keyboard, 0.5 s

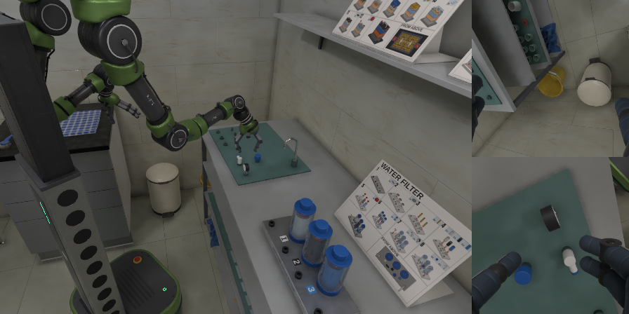R 82 733 1159, 0 100 -1, -100 0 -2, 58, tips 0 -38 145, 12 37 147, -12 37 146. L -518 646 1271, 40 90 18, -91 37 16, 126, tips 0 75 145, 12 -74 147, -12 -74 147. Base. Camera 883, 2 56 83, 100 -4 0

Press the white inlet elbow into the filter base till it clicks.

R> a26 f39 w57 q13
